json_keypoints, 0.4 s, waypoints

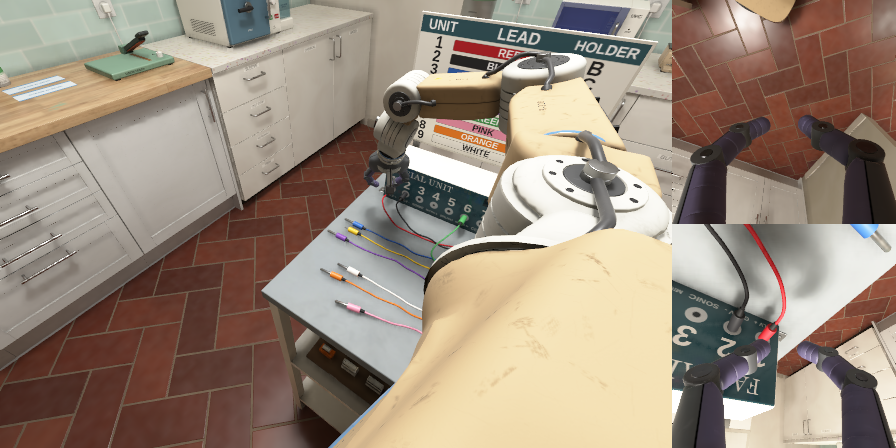R 344 -690 93, 22 -40 -89, 87 49 0, 24, tips 0 -21 146, 0 20 147. L 325 294 188, 8 5 -100, -51 86 0, 25, tips 0 21 146, 0 -20 147. Base. Head -55 44. Camera 65 -69 592, 41 -59 -70, -82 -57 0
{"right": {"points": [317.5, -641.6, 199.3, 324.5, -700.6, 92.7, 363.3, -679.0, 92.5], "thumb": [0.0, -20.9, 146.1], "index": [0.0, 20.1, 146.7]}, "left": {"points": [316.0, 287.8, 307.2, 313.8, 313.2, 187.8, 336.6, 274.4, 187.6], "thumb": [0.0, 21.3, 146.2], "index": [0.0, -20.4, 146.8]}, "base": [0.0, 0.0, 0.000], "head": [-0.959, 0.767]}

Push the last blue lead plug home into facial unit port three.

{"right": {"points": [299.7, -611.1, 197.9, 333.0, -659.6, 91.0, 357.0, -622.9, 90.8], "index": [0.0, 19.8, 147.0]}, "left": {"points": [316.1, 287.9, 307.2, 313.9, 313.3, 187.7, 336.7, 274.4, 187.6], "index": [0.0, -20.5, 146.8]}, "head": [-0.958, 0.767]}
